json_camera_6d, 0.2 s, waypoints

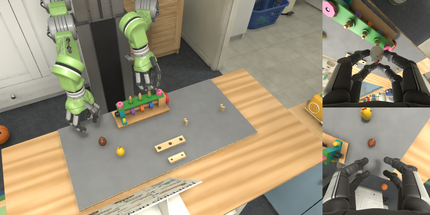R -279 52 933, -2 66 75, -63 58 -52, 34, tips 18 -25 147, 18 25 147, -18 25 147, -18 -24 146. L -37 -88 1009, 23 73 64, 49 -66 57, 27, tips 18 22 147, 18 -20 146, -18 -4 147, -18 8 146. Base. Camera 869, 2 -66 -75
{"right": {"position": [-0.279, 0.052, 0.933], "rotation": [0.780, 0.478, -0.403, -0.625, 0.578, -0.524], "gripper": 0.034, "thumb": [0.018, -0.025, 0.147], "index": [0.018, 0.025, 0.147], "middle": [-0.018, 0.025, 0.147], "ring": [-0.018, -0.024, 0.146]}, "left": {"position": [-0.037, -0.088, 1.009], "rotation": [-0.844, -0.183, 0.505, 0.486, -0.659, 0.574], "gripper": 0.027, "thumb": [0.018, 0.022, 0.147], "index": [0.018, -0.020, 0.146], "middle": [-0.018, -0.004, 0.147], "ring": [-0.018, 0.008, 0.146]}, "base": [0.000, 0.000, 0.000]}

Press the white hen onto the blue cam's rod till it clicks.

{"right": {"position": [-0.279, 0.052, 0.933], "rotation": [0.783, 0.478, -0.398, -0.622, 0.578, -0.529], "gripper": 0.034, "thumb": [0.018, -0.027, 0.146], "index": [0.018, 0.025, 0.146], "middle": [-0.018, 0.024, 0.146], "ring": [-0.018, -0.024, 0.146]}, "left": {"position": [-0.036, -0.085, 1.015], "rotation": [-0.845, -0.182, 0.503, 0.484, -0.660, 0.575], "gripper": 0.012, "thumb": [0.018, 0.015, 0.145], "index": [0.018, -0.010, 0.143], "middle": [-0.018, 0.007, 0.141], "ring": [-0.018, -0.002, 0.142]}, "base": [0.000, 0.000, 0.000]}
